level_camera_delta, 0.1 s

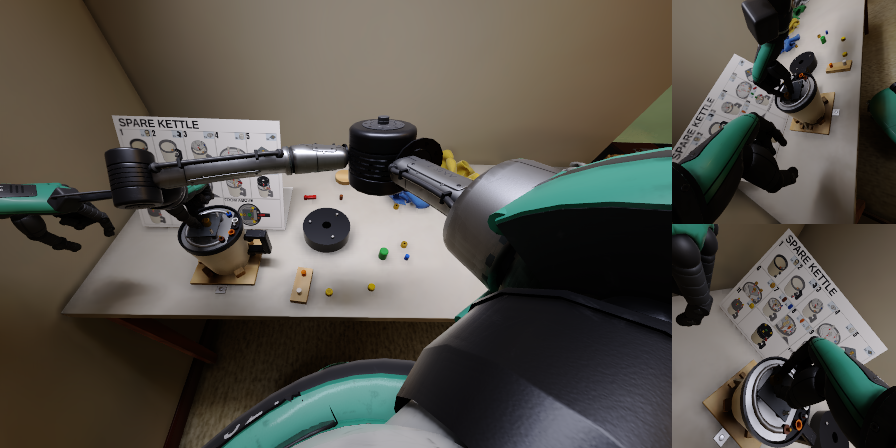R -294 398 332, 1 100 2, -30 -1 95, 3, tips 13 33 124, 16 56 125, 7 45 70, -10 41 62, -22 40 56. L -447 370 257, -1 100 0, -75 0 -66, 22, tips 15 -21 124, 15 -73 125, 6 -43 74, -10 -40 66, -21 -39 60. Base. Head -32 48. Camera 567, 2 77 63, 100 -3 0

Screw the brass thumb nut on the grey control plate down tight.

R499500500500500500507t504494500i499506500m500500500r500500499l500500500 L500500500500500500501t500500500i500501500m500500500r500500499l500499499 B500500500
